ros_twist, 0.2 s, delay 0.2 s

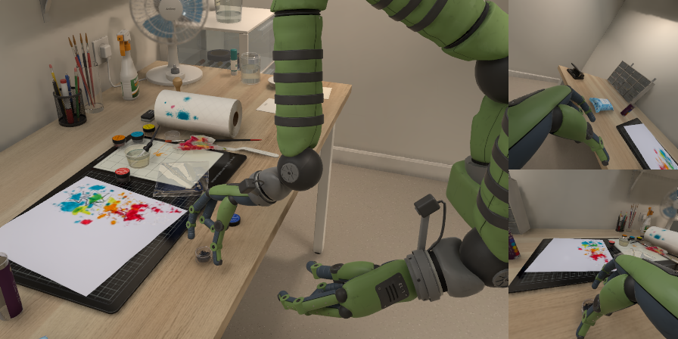R 574 -405 37, 46 3 -89, 27 -96 10, 46, tips 15 -2 145, 15 83 144, 7 34 80. L 528 -129 154, 38 -82 -44, -90 -44 4, 36, tips 16 -5 146, 15 -77 144, 6 -34 79. Camera 821 330 646, -37 -78 -50, -90 43 1

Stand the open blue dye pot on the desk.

right_twist: {linear: {x: -0.038, y: -0.061, z: 0.177}, angular: {x: 0.01, y: -0.36, z: -0.16}}
right_gripper: {position: 0.045}
right_thumb: {thumb_x: 0.000, thumb_y: 0.000, thumb_z: 0.000}
right_index: {index_x: 0.000, index_y: 0.000, index_z: 0.000}
right_middle: {middle_x: 0.000, middle_y: 0.000, middle_z: 0.000}
left_twist: {linear: {x: 0.000, y: 0.000, z: 0.000}, angular: {x: 0.00, y: 0.00, z: 0.00}}
left_gripper: {position: 0.036}
left_thumb: {thumb_x: 0.000, thumb_y: 0.000, thumb_z: 0.000}
left_index: {index_x: 0.000, index_y: 0.000, index_z: 0.000}
left_middle: {middle_x: 0.000, middle_y: 0.000, middle_z: 0.000}
